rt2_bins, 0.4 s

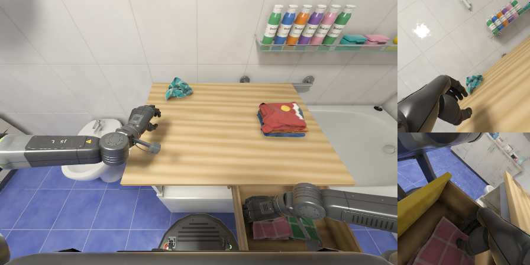R 171 -216 730, 1 -11 -99, -1 99 -11, 18, tips 15 30 125, 21 64 126, 4 63 125, -13 63 122, -27 66 110. L 488 170 927, 58 -12 -81, -79 17 -59, 26, tips 15 -27 125, 21 -67 125, 4 -67 125, -13 -68 122, -28 -69 109. Base. Head 0 50. Camera 90 0 1366, 61 0 -79, 0 -100 0

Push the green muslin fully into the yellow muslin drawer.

0 130 121 159 139 129 126 207 128 128 128 128 128 128 128 128 128 128 128 128 128 128 128 128 128 128 128 128 128 186 128 128 128 128 128 128 128 128 128 128 128 128 128 128 128 128 128 128 128 128
